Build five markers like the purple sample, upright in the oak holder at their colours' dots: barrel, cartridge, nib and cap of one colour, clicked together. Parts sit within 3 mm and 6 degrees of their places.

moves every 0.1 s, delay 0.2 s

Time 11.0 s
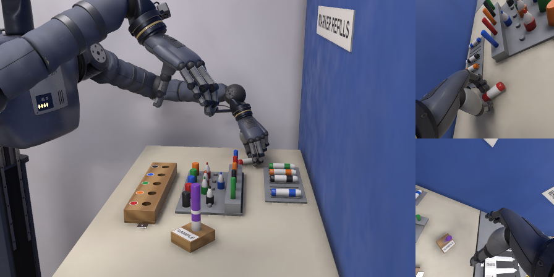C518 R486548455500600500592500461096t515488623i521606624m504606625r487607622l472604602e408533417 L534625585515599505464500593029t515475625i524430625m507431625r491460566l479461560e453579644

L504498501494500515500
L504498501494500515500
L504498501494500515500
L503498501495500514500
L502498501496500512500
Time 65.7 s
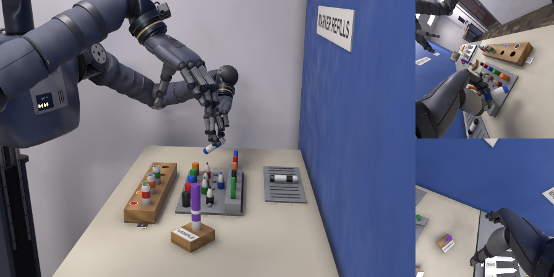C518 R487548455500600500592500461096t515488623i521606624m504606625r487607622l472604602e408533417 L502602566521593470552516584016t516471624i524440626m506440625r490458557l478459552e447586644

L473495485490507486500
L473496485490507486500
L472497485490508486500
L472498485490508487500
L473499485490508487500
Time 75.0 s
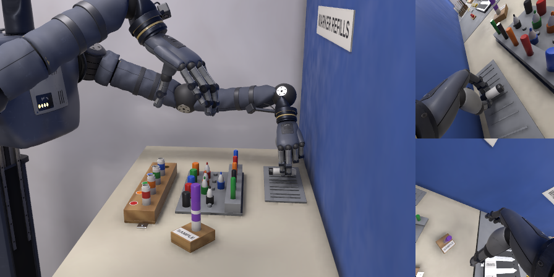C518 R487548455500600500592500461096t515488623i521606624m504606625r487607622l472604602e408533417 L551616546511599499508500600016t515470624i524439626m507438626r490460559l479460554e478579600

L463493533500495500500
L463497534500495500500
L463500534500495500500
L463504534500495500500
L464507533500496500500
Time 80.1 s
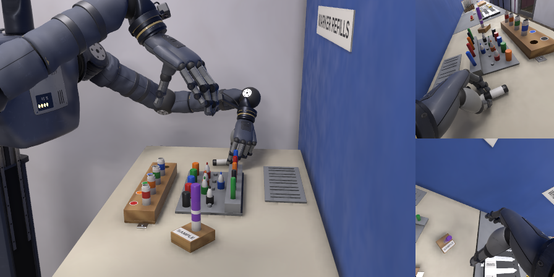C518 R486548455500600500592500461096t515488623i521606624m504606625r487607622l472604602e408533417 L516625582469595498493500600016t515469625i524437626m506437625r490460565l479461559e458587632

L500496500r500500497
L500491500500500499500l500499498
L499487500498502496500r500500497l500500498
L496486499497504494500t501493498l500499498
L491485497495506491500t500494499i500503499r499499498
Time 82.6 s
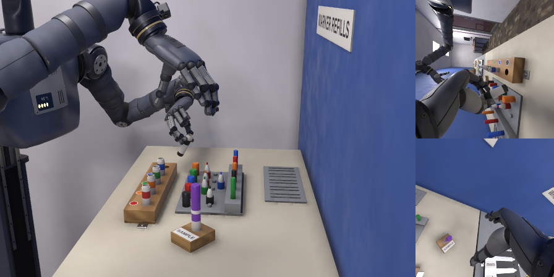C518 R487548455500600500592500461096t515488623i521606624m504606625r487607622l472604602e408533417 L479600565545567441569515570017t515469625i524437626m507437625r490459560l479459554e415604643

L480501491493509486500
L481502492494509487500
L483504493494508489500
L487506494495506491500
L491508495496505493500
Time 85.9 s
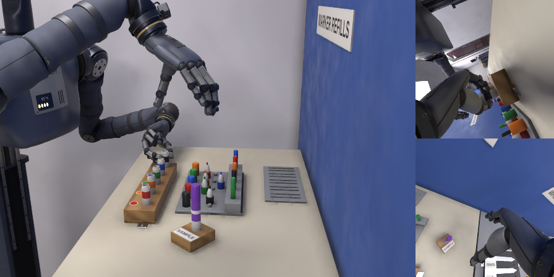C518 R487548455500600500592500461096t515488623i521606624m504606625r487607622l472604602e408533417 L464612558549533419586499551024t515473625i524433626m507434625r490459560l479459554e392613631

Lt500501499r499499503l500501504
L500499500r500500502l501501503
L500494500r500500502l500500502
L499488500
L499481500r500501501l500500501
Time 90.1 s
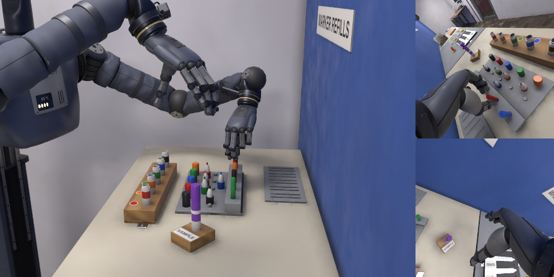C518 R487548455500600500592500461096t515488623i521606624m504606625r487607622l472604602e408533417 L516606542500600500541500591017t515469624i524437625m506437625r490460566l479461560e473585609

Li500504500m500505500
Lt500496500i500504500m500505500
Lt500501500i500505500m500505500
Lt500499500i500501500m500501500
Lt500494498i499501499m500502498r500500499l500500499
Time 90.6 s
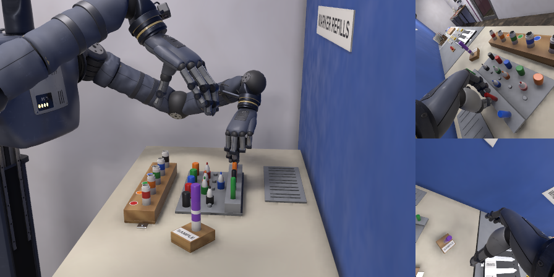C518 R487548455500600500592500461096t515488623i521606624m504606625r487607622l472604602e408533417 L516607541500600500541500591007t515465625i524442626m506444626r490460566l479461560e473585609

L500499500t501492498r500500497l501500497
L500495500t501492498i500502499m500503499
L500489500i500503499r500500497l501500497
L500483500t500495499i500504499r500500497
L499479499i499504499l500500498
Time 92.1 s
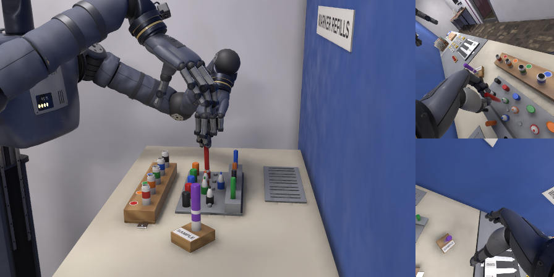C518 R487548455500600500592500461096t515488623i521606624m504606625r487607622l472604602e408533417 L492589522501600500541500591005t515464624i524443625m506445626r490459560l479460554e475585598

L460492467
L461493468
L464495471e497504470
L468497474
L474499479
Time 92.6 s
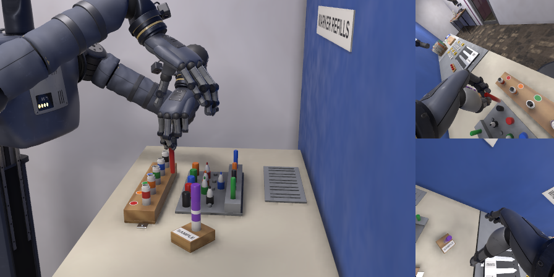C518 R487548455500600500592500461096t515488623i521606624m504606625r487607622l472604602e408533417 L471584504500600500541500591005t515464624i524443625m506445626r490459560l479460554e475586583

L480501484
L487504490
L493504495
L498503498
hold
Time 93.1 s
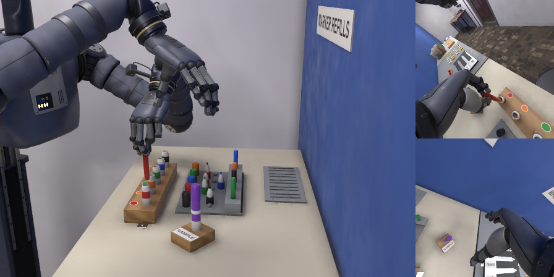C518 R486548455500600500592500461096t515488623i521606624m504606625r487607622l472604602e408533417 L460585495500600500541500591005t515464624i524443625m506445626r490459560l479460554e473587575

hold
hold
L500501499
L500503498
L500505499
L500505500
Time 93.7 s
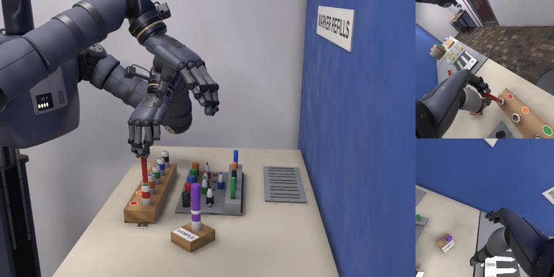C518 R487548455500600500592500461096t515488623i521606624m504606625r487607622l472604602e408533417 L459586494500600500541500591005t515464624i524443625m506445626r490459560l479460554e473588575

L500505500
L500505500
hold
L500501500
hold
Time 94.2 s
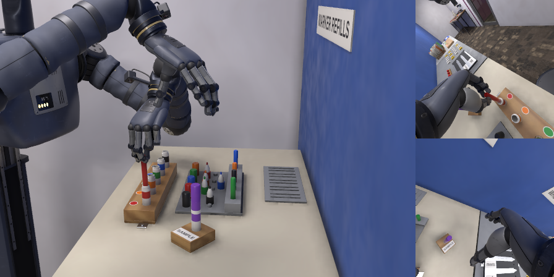C518 R487548455500600500592500461096t515488623i521606624m504606625r487607622l472604602e408533417 L459589494500600500541500591005t515464624i524443625m506445626r490459560l479460554e472589576

hold
L500505501
L500512501499500500500
L500521502498500501500
L500528503497500501500
L501528503497500501500
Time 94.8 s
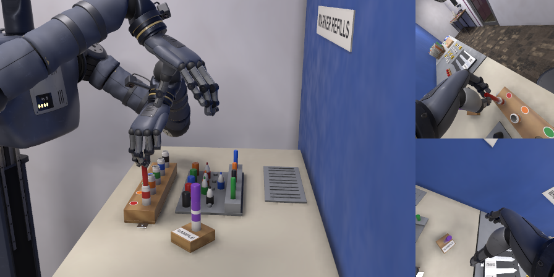C518 R487548455500600500592500461096t515488623i521606624m504606625r487607622l472604602e408533417 L459594494499600499541502591005t515464624i524443625m506445626r490459560l479460554e471592579

L501523502497500500500t502496499i499503499r500499499l500500499
L500516501498500500500t501499500i500501500m500501500r500499500l500500499
L500510501t500501500i500499500m500499500r500501500l500500501
L500504500t499502500i500498500m500497500r500501500l500500501
Lt499503500i500496500m500495501
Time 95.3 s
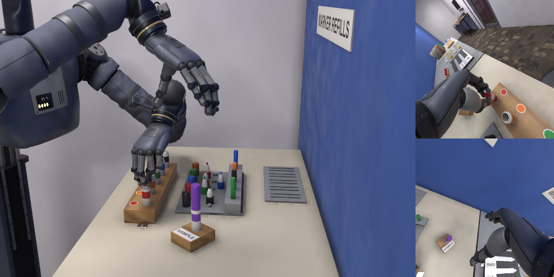C518 R486548455500600500592500461096t515488623i521606624m504606625r487607622l472604602e408533417 L460604495499600494541506591006t516466625i524442626m506446625r490459559l478460554e466598585

Lt500504500i500495500m500494501
Lt500504500i500495500m500488501r500500502l501500502
Lm500487501
Lm500488502r500500502l500500502
Lm500498501r500500502l500500502
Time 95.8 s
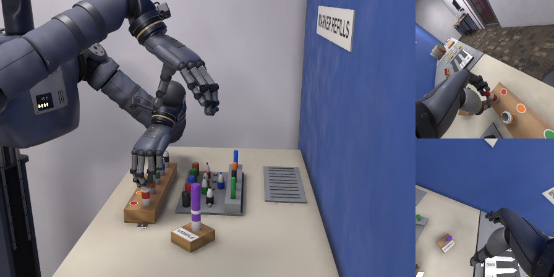C518 R487548455500600500592500461096t515488623i521606624m504606625r487607622l472604602e408533417 L460605495499600494541506591020t515471624i524436625m506435625r490460561l479460556e466599585

Lm500503500r500500502
Lr500500502
Lr500500502l500500501
Lm500501500r500500502
Lr500500502
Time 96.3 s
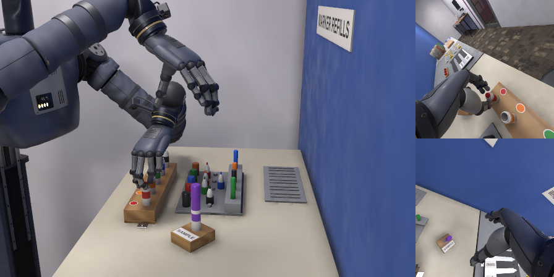C518 R487548455500600500592500461096t515488623i521606624m504606625r487607622l472604602e408533417 L460605495499600495541505591021t515471624i524435625m506434625r490460564l478460558e466599585

L500499500l501501501
L500494500
L501489501
L505487503
L511487507
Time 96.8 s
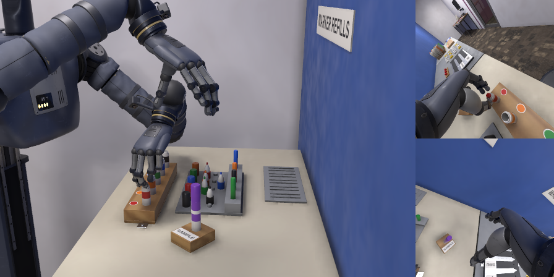C518 R487548455500600500592500461096t515488623i521606624m504606625r487607622l472604602e408533417 L460603495499600495541505591021t515471624i524435625m506435625r490460566l479461559e467598585

L523488514
L534491521501500500500
L542493526
L545496528502500500500
L547497528
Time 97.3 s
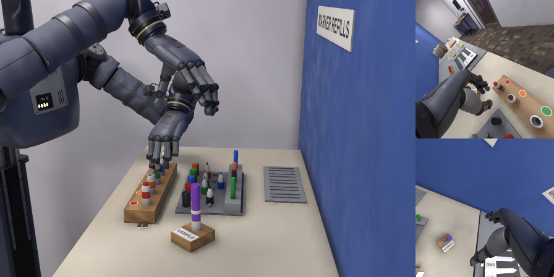C518 R487548455500600500592500461096t515488623i521606624m504606625r487607622l472604602e408533417 L474597504499600495541505591021t515471624i524435625m506435625r490460566l479461559e471592591

L547498528502500499500
L546500529
L546501528
L543504526501500500500
L538504523502500499500
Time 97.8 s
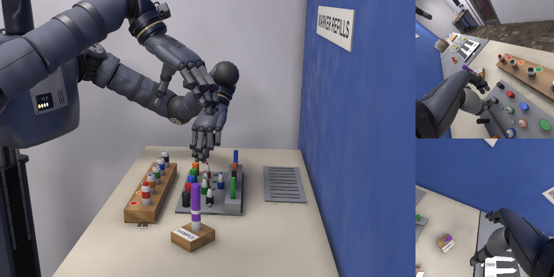C518 R487548455500600500592500461096t515488623i521606624m504606625r487607622l472604602e408533417 L499596519499600498541503591021t515471624i524435625m506435625r490460566l479461559e475585599

L530506519
L523506514
L514507509
L507506505
L503504502
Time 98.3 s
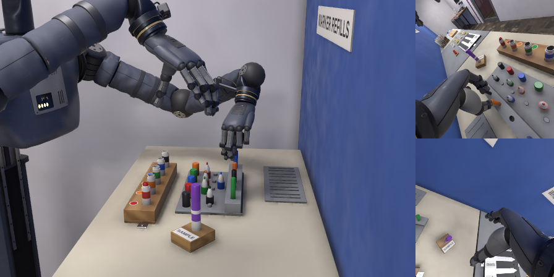C518 R487548455500600500592500461096t515488623i521606624m504606625r487607622l472604602e408533417 L514600528499600499541501591021t515471624i524435625m506435625r490460566l479461559e477581600

hold
hold
hold
L499503499
L499507499
L499511500501500500500
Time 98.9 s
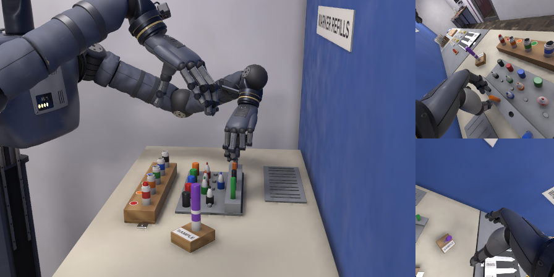C518 R487548455500600500592500461096t515488623i521606624m504606625r487607622l472604602e408533417 L515601529500600499541501591021t515471624i524435625m506435625r490460566l479461559e477582600

L500513500t500496500i500505500m500505500
L500511500t500495500
L500506500t500495500i500506500m500506500
L500502500t500495500i500506500m500506500
Lt500495500i500506500m500505500
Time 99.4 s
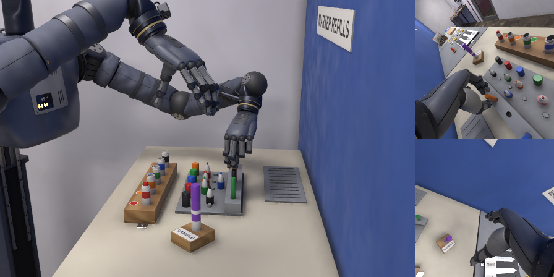C518 R487548455500600500592500461096t515488623i521606624m504606625r487607622l472604602e408533417 L515606529500600500541500591013t515467625i524440626m506439626r490460566l479461559e476584600

Lt500497500i500506500m500506500
Lt500497499i499502499m500502499
Lt500493497i499502498m500503498r500499498l500500498
Lt501492497m500502498r500500497
Lr500500497l501500497
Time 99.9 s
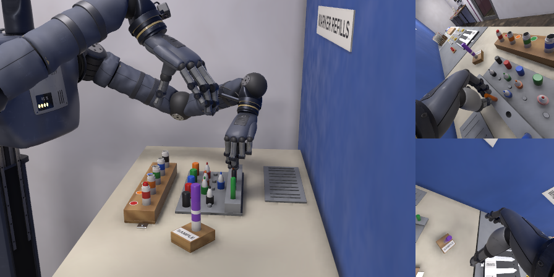C518 R486548455500600500592500461096t515488623i521606624m504606625r487607622l472604602e408533417 L515606529500600500541500591006t515466625i524445626m506444626r490460566l479461559e476584600

L499495500t500494498r500500497
L499490500i499503499r500500497l500500498
L500483500
L499479499r500499498l500499498
L494480498
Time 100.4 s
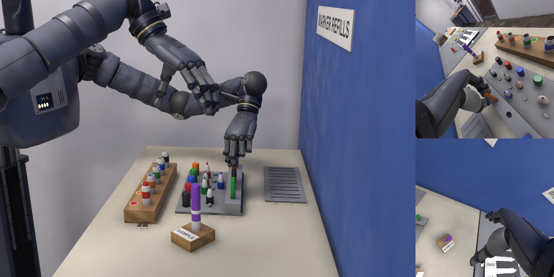C518 R487548455500600500592500461096t515488623i521606624m504606625r487607622l472604602e408533417 L515604529500600500541500591005t515464624i524444625m506444626r490460561l479461555e476582600

L487483495
L476483492
L466483488
L458484486
L455485484
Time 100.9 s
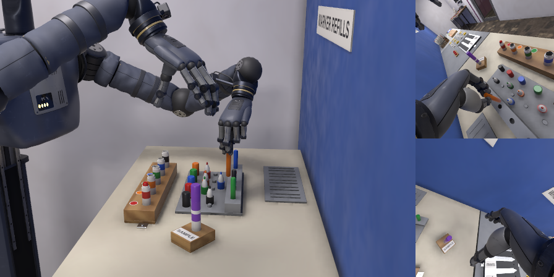C518 R487548455500600500592500461096t515488623i521606624m504606625r487607622l472604602e408533417 L507594526500600500541500591005t515464624i524444625m506444626r490459560l479460554e477582600

L454487484
L454488484
L454489484501500500500
L455491484
L459493485500500501500
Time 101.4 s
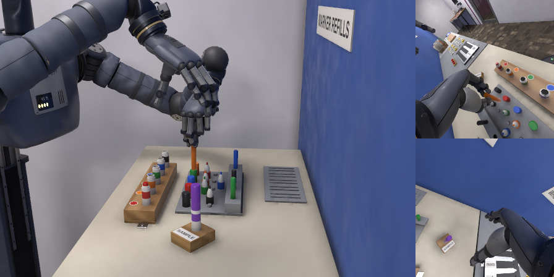C518 R487548455500600500592500461096t515488623i521606624m504606625r487607622l472604602e408533417 L483586517500600501541499591005t515464624i524444625m506444626r490459560l479460554e476584597

L464496487e497507484
L471499490
L477501492
L486503495
L493504498
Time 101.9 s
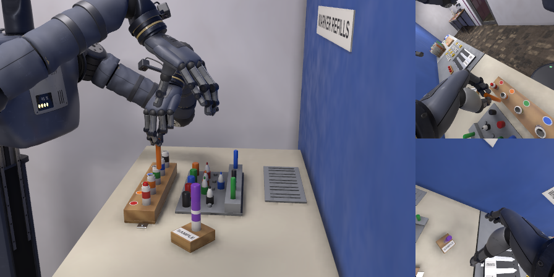C518 R487548455500600500592500461096t515488623i521606624m504606625r487607622l472604602e408533417 L464584511500600501541499591005t515464624i524444625m506444626r490459560l479460554e475587590

L497503500
hold
L500500500
hold
hold
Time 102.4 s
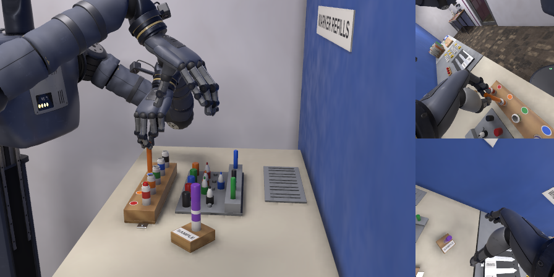C518 R487548455500600500592500461096t515488623i521606624m504606625r487607622l472604602e408533417 L460585510500600501541499591005t515464624i524444625m506444626r490459560l479460554e474588589

L501501499
L502502499t500495499m500504498r500499499
L502502499
L502502499
L501504499
L500505500
L500505500
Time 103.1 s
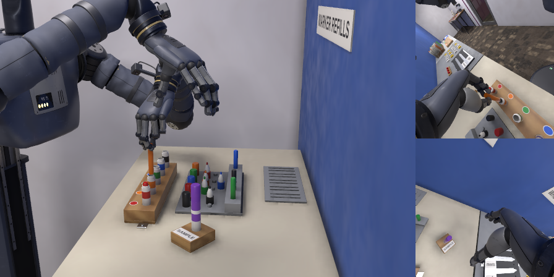C518 R487548455500600500592500461096t515488623i521606624m504606625r487607622l472604602e408533417 L461587509500600501541499591006t515465624i524444625m507444625r490458559l479460554e474589589

L499505500
hold
L500504500i500501500
hold
hold
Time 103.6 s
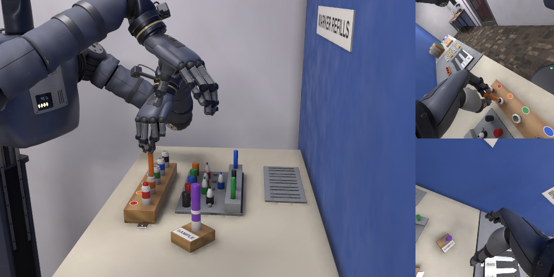C518 R486548455500600500592500461096t515488623i521606624m504606625r487607622l472604602e408533417 L461588509500600501541499591005t515465624i524445625m506445625r490458559l479460554e473589590

L500500500
L500498501
L500497500
L500496500
hold
